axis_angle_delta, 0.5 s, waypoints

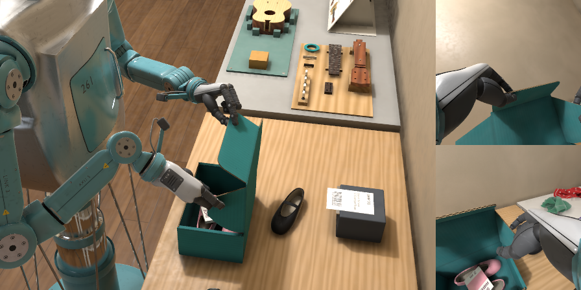R 402 -106 980, 47 50 -73, 72 -69 -1, 26, tips 15 22 125, 15 82 122, 6 43 74. L 419 59 1062, 55 -71 -44, -62 0 -78, 0, tips 16 -41 124, 17 -55 126, 7 -45 64. Base. Camera 580 -946 1801, -15 77 -62, 98 19 0

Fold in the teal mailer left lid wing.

right position: 1.2 -5.3 2.1; rotation: 0.02 -0.24 0.97 7.1; gripper: 1.7; thumb: 0.0 0.5 0.0; index: 0.0 -1.1 0.3; middle: 0.0 0.0 0.0
left position: -0.3 0.8 1.0; rotation: -0.03 1.00 0.00 2.9; gripper: 0.0; thumb: 0.0 0.4 0.0; index: -0.1 -0.3 0.0; middle: 0.0 0.0 -0.1
base: 0.0 0.0 0.0
